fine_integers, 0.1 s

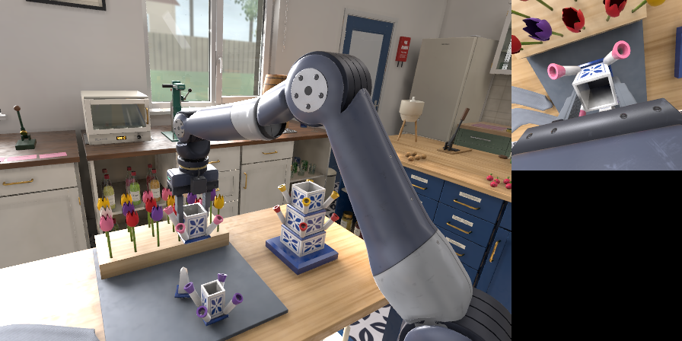R 611 101 191, 4 0 -100, -8 -100 0, 54. Base. Camera -6 386 553, 75 -57 -34, -59 -80 5
61093,10115,19106,-31362,1300,-690,5375,0,0,0

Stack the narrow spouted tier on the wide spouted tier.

59692,4830,21824,-31430,1301,-416,4179,4,0,0
